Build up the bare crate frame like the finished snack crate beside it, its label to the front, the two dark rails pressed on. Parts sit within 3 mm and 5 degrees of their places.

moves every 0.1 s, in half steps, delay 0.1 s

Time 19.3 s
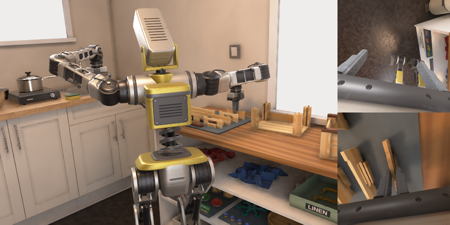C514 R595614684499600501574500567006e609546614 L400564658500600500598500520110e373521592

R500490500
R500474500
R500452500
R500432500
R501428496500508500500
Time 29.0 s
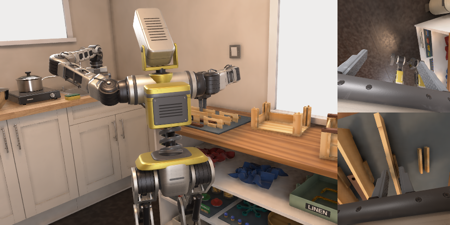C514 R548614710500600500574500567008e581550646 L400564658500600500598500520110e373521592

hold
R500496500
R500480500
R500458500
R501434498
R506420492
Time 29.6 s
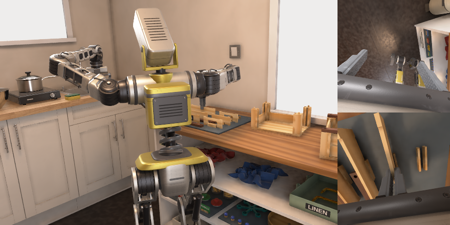C514 R548610710500600500574500567006e581549645 L400564658500600500598500520110e373521592

R527428468500498500500
R550446440
R566460422499496502500
R569466419
R569470419498496499500
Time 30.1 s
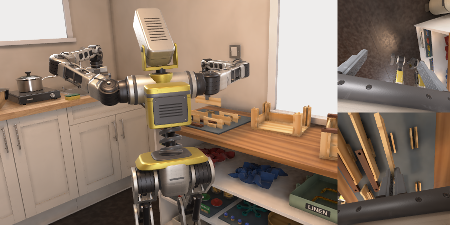C514 R559592696499600501573500568006e597543632 L400564658500600500598500520110e373521592

R569472419
R570474418497496500500
R571476416499496502500
R571478416
R571480416498498499500
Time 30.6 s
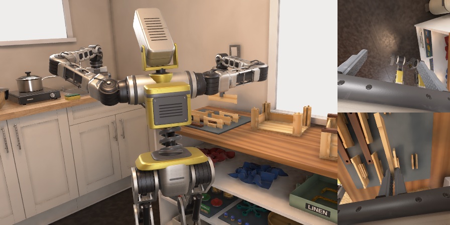C514 R578585675499600501571500571006e611547609 L400564658500600500598500520110e373521592

R570480418498496499500
R572482419
R573482417499496502500e513532417
R571484416
R570488418498496499500e503522420
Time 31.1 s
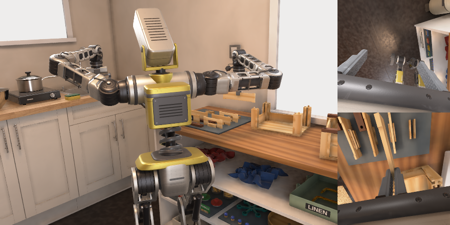C514 R595581655499600501569500572006e616552591 L400564658500600500598500520110e373521592

R571488416498496499500e498504416
R571490416e493492410
R571494416500498500500e487482408
R570500418500496500500e481470406
R570506418e474458408 Le500502500
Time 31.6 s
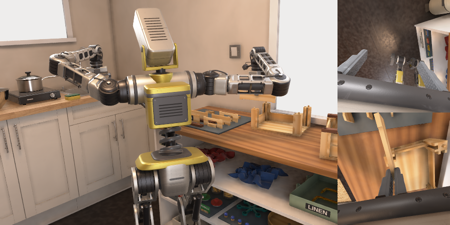C514 R614578632499600500567500574006e615553567 L400564658500600500598500520110e373521592

R563514427498496499500e470454420
R550522440e472458438
R533528463500498500500e479470459
R519530479e487484478
R508520493e494494491
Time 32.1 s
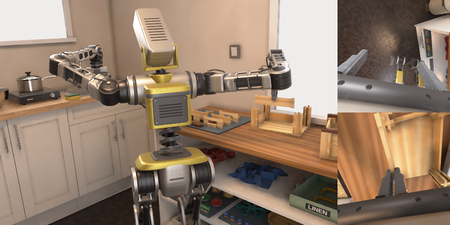C514 R629582615499600500565501576006e608543548 L400564658500600500598500520110e373521592

R501508498e498500496
Re500500500
hold
hold
R500510500501500498500
R502520501
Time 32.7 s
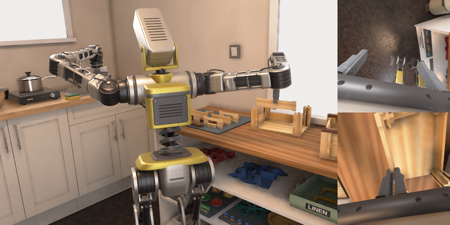C514 R630585614499600500565501576006e608542547 L400564658500600500598500520110e373521592

R502520501
R502520501
R500532500
R498548499e500516497
R500564500
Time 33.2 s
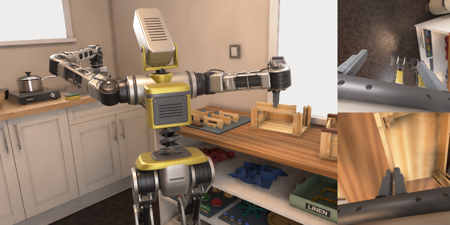C514 R630593614500600500565500576006e607544546 L400564658500600500598500520110e373521592

R500576500
R500576500
R500566500e502514501
R500546500e502514501
R500530500e502512501
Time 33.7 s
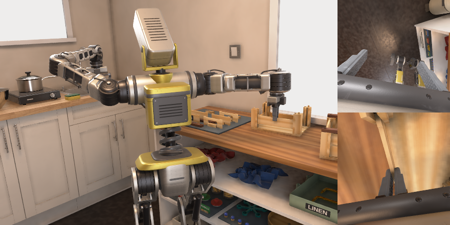C514 R630611614500600500565500576006e608548546 L400564658500600500598500520110e373521592

R500514500e500504500
hold
hold
hold
R500500500
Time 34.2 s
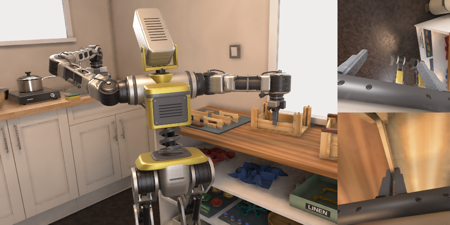C514 R630613614500600501565500576006e608549546 L400564658500600500598500520110e373521592

hold
hold
hold
R500500500500500500519
hold
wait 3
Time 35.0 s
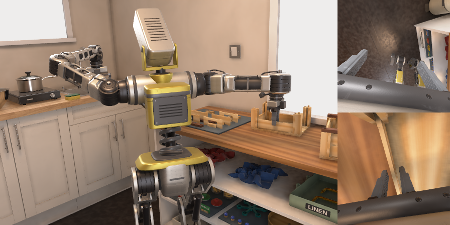C514 R630613614500600500565500576025e608549546 L400564658500600500598500520110e373521592

R501486498
R501468498
R498444499
R498426499e498490499
R495412504
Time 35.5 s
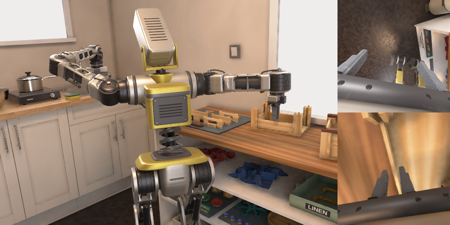C514 R630605614500600500565500576025e607547546 L400564658500600500598500520110e373521592

R487408510500502500500
R463430529
R435462549498504499500
R418486561498506499500e523498550
R414500563e523502555
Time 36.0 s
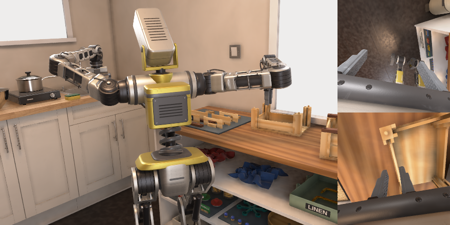C514 R620587622501600500567499575025e609543549 L400564658500600500598500520110e373521592

R416508564502504501500e523504563
R416512564500506503500e522504570
R416514564499506502500e522508577
R417518563500504500500
R418522561500504500500
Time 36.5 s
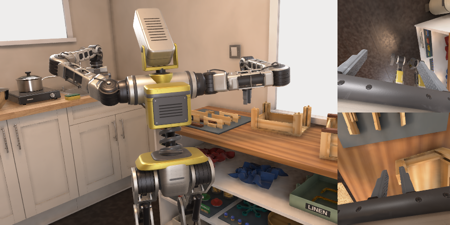C514 R597590639500600499570500572025e615544567 L400564658500600500598500520110e373521592

R418526561500506500500
R418530561500506500500
R420534560502504501500
R431538551502504501500
R443540542500504500500
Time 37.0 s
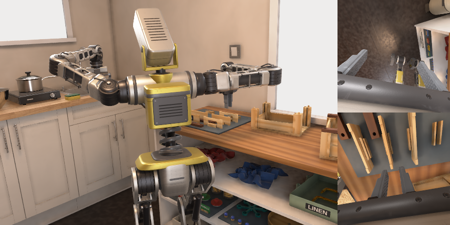C514 R576598655500600499573500569025e616547593 L400564658500600500598500520110e373521592

R463536529500504500500
R480532517
R492520507
hold
hold
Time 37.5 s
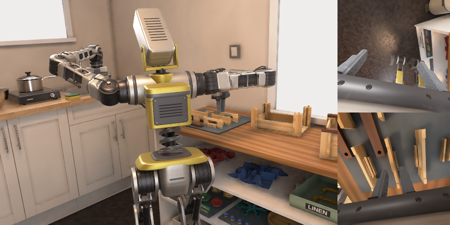C514 R568605660500600499574500567025e613551604 L400564658500600500598500520110e373521592

hold
R497512500502500501500
R497524500
R498532499
R500532500
R500528500
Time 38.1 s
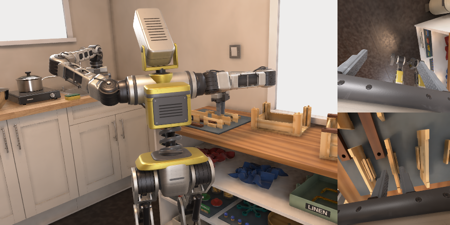C514 R568610660500600500574500567025e613551604 L400564658500600500598500520110e373521592

R500518500
R500510500
hold
R500500500
hold
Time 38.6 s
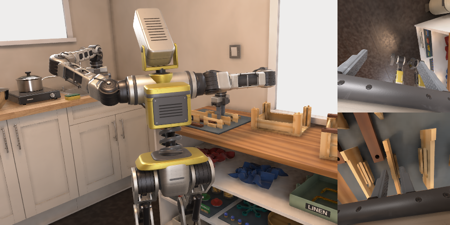C514 R568614660500600500574500567025e613552604 L400564658500600500598500520110e373521592

R500498500500500500475
hold
hold
hold
R500498500
R500482500
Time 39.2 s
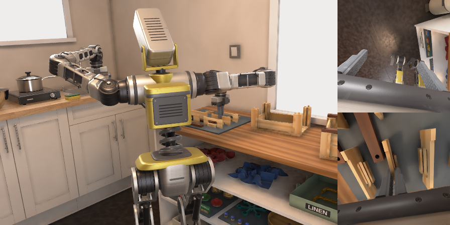C514 R568614660500600500574500567006e613552604 L400564658500600500598500520110e373521592

R500460500
R500436500
R503418500500504500500
R517410490500518500500
R539412479500532500500
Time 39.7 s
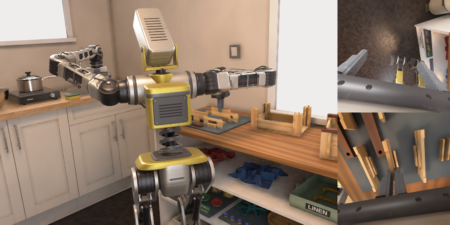C514 R568601660500600500575500566006e613550604 L400564658500600500598500520110e373521592

R563426467500538500500
R579444459500538500500
R588460456498538499500e512492424
R592470454498538499500
R593478453500538500500
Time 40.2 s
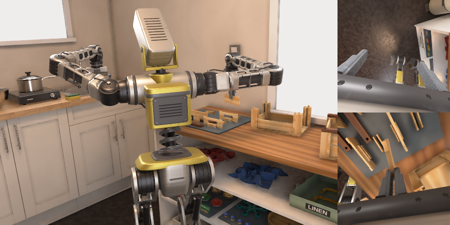C514 R587583650500600501594500535006e617546585 L400564658500600500598500520110e373521592

R594484448500538500500e495476421
R596488450498538499500e489460422
R595490451498538499500e483448430
R596492452501536498500e482458438
R596494452501536498500e485478451
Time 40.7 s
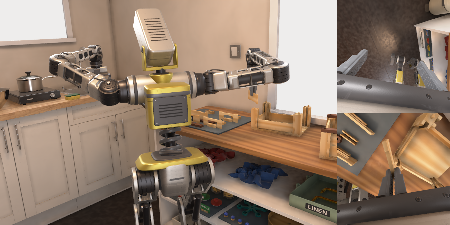C514 R610579638500600500600500504006e615539568 L400565658500600500598500520110e373521592

R596500450500538500500e488492463
R596502450498538499500
R596504450498538499500
R595506451501538498500
R595510451501538498500
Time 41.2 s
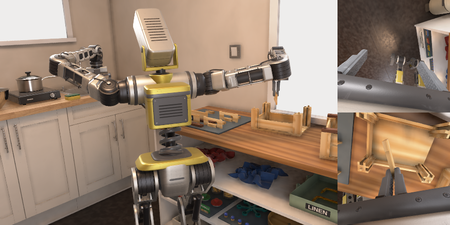C514 R636579625500600500595500469006e611535558 L400564658500600500598500520110e373521592

R593512453498536499500
R585514457498534499500e506508512
R572518464498530499500
R552520474500522497500
R533518483500514497500
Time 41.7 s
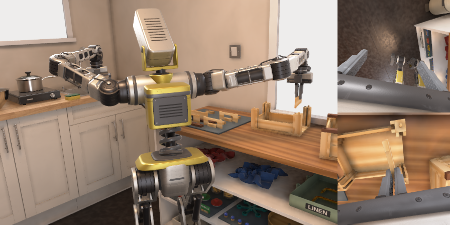C514 R661583612500600500579500439006e612536560 L400564658500600500598500520110e373521592

R515510494500508500500
hold
R499500502500500500500
hold
R500502500
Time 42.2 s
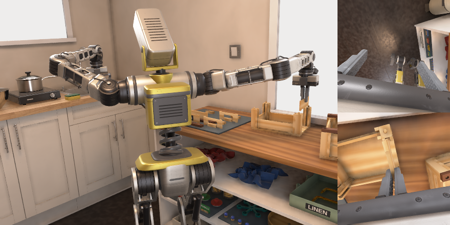C514 R664585611500600500576500435006e612537561 L400564658500600500598500520110e373521592

R500510500
R499516502
R500518503502498501500
R502520501
R500532500
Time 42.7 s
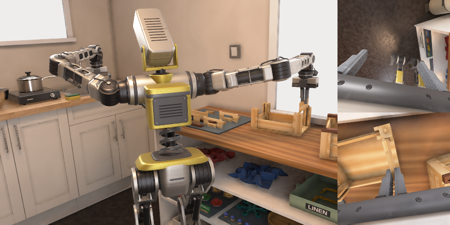C514 R664588611500600500576500435006e613537560 L400564658500600500598500520110e373521592

R498548499
R500566500
R500576500e502528497
R500574500
R500566500
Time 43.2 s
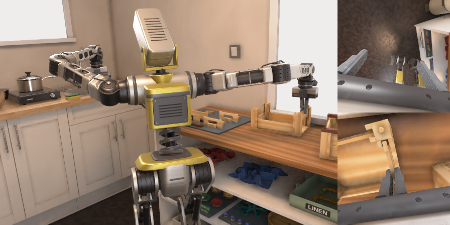C514 R664602611500600501577501436006e613542560 L400564658500600500598500520110e373521592

R500548500
R500530500
R500514500
hold
hold
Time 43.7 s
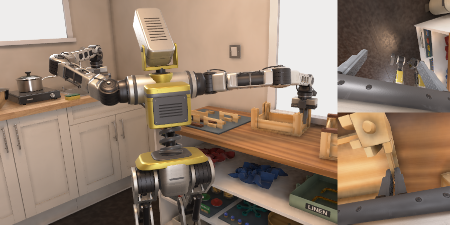C514 R664613611500600501576501436006e614545561 L400564658500600500598500520110e373521592

R500500500
hold
hold
hold
R500500500500500500519
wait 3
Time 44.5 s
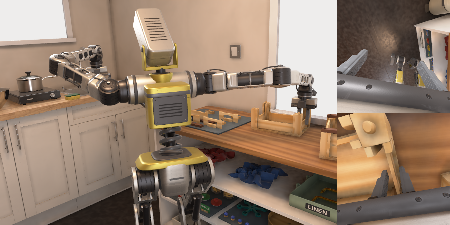C514 R664613611500600501576501436025e614545561 L400564658500600500598500520110e373521592

R500492500
R500476500
R500454500
R500430500
R494414501500498500500
R484408505500492500500e493478490
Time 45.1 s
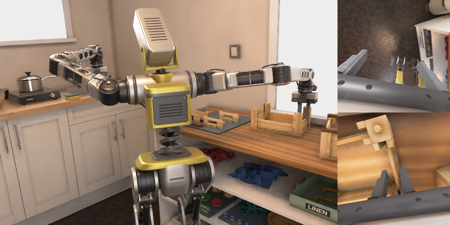C514 R664604611500600501577501436025e613542560 L400564658500600500598500520110e373521592

R463420512500484500500
R432448524500474500500
R407472533500466500500
R398486535500462500500
R398492535500462500500e493502482
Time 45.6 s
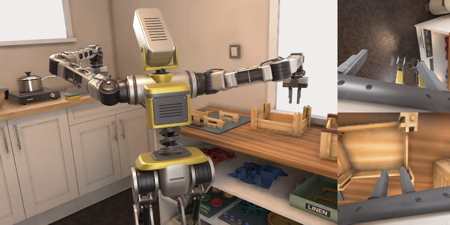C514 R648586617501600501589500454025e610536554 L400564658500600500598500520110e373521592

R395498536499464502500e499506494
R395502536499464502500e502504501
R395504536500464503500e504502511
R397504537502464501500e508508519
R397508537500462500500
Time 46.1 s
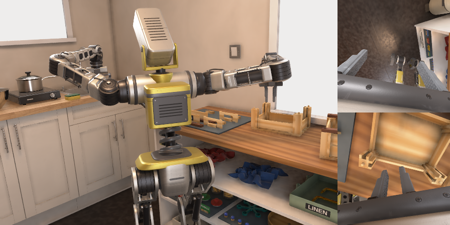C514 R623585625501600500598499482025e610536554 L400564658500600500598500520110e373521592

R397510537499462502500
R397512537500464503500
R398512535502464501500
R399514534500464500500
R398518535499464502500e518526582
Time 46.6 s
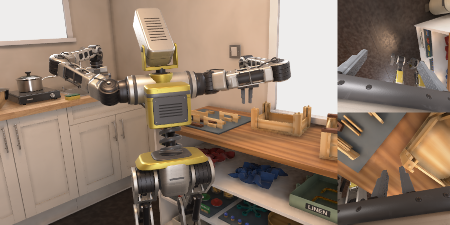C514 R595588635501600501599499517025e614538565 L400564658500600500598500520110e373521592

R398522535499464502500
R401526535500464500500
R402532534502464501500
R409538531500466503500
R424542528499468502500
